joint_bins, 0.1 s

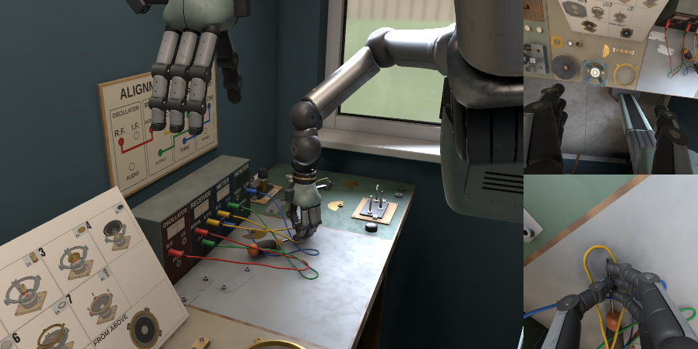R joints 88 54 -122 107 -56 -10 -10, 446 -305 21, 1 3 -100, -86 51 0, 0, tips 0 -4 142, 23 3 145, 0 13 145, -23 6 146. L joints -10 141 41 118 -78 54 -122, 402 271 495, 0 0 -100, 0 -100 0, 126, tips 0 76 145, 23 -74 147, 0 -74 147, -23 -74 147. Torso joints 843. Base. Camera 139 767 622, 34 -87 -37, -93 -36 0

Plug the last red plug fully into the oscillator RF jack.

129 127 128 124 129 130 119 4 128 127 129 128 128 128 128 128 128 128 128 128 128 128 128 128 128 128 128 255 128 128 128 128 128 128 128 128 128 128 128 128 128 128 128 128
